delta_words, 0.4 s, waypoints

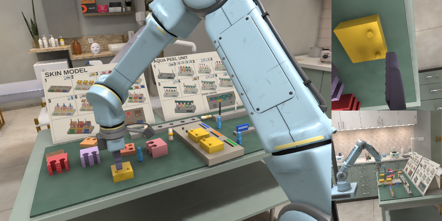R -151 343 541, 0 100 0, 33 0 -94, 65. Camera 409, -2 34 94, 100 7 0

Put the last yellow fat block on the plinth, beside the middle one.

R right 7 down 6 away 4
